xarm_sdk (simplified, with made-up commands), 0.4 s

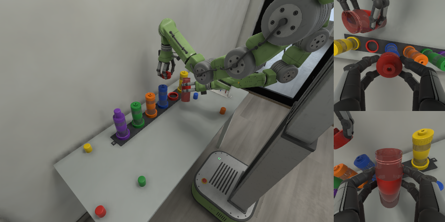R 479 2 906, 87 5 -49, -12 -94 -32, 49, tips 19 -33 146, 18 33 146, -18 32 146, -18 -34 146. L 580 90 1000, -1 1 -100, -13 99 1, 42, tips 18 29 146, 18 -29 146, -18 -27 146, -18 26 146. Base. Camera 37 751 1507, 45 -57 -69, -77 -64 2
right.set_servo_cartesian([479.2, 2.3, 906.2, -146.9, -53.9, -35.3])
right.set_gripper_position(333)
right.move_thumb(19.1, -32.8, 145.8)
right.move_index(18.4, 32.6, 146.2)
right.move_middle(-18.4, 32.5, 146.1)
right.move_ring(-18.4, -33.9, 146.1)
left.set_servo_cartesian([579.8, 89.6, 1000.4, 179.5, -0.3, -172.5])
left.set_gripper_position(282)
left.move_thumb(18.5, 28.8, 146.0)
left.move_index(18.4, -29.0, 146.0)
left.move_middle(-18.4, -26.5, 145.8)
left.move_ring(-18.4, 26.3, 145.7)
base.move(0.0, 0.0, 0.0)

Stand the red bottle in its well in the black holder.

right.set_servo_cartesian([561.0, -11.6, 897.5, -173.6, -78.4, -6.0])
right.set_gripper_position(232)
right.move_thumb(18.9, -5.2, 136.4)
right.move_index(18.4, -6.6, 130.4)
right.move_middle(-18.4, -7.3, 130.2)
right.move_ring(-18.4, 5.9, 130.6)
left.set_servo_cartesian([591.0, 11.3, 1002.1, 180.0, -0.1, -156.7])
left.set_gripper_position(182)
left.move_thumb(17.4, 0.6, 134.9)
left.move_index(20.4, 10.9, 127.1)
left.move_middle(-16.4, 8.6, 131.6)
left.move_ring(-16.4, -7.7, 131.6)
base.move(0.0, 0.1, 0.0)
